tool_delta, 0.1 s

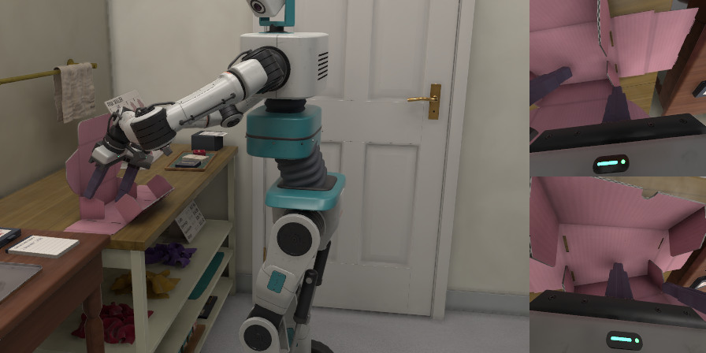R -445 546 1705, -36 89 -28, -22 -37 -90, 0. L -506 491 1595, -50 85 12, -23 1 -97, 0. Base. Camera 577, 0 26 96, 100 -1 0

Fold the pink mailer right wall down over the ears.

R510487460511499497501 L507501508500502500501 B500500500
